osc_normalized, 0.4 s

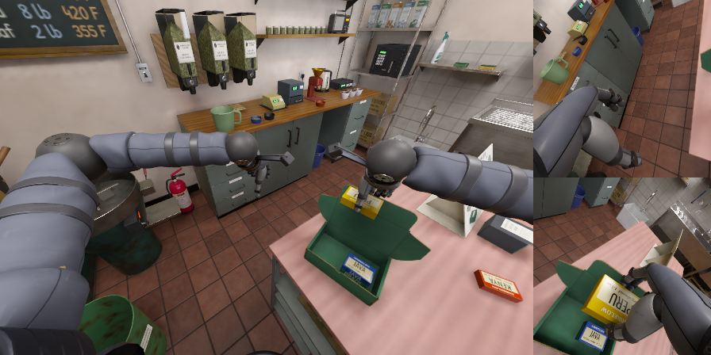R 532 -167 328, 0 0 -100, 89 -46 0, 57, tips 15 9 125, 24 82 126, 6 81 126, -10 42 59, -22 41 54. L 561 135 303, 0 0 -100, -100 0 0, 79, tips 15 0 125, 24 -94 126, 6 -94 125, -10 -41 66, -22 -39 59. Base. Camera 134 19 697, 75 17 -64, 23 -97 0

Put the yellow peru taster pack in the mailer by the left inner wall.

[0.004, 0.067, -0.574, 0.000, 0.000, 0.000, 0.12, 0.000, 0.000, 0.000, 0.000, 0.000, 0.000, 0.000, 0.000, 0.000, 0.000, 0.000, 0.000, 0.000, 0.000, 0.000, 0.000, 0.000, 0.000, 0.000, 0.000, 0.000, -0.66, 0.000, 0.000, 0.000, 0.000, 0.000, 0.000, 0.000, 0.000, 0.000, 0.000, 0.000, 0.000, 0.000, 0.000, 0.000, 0.000, 0.000, 0.000]
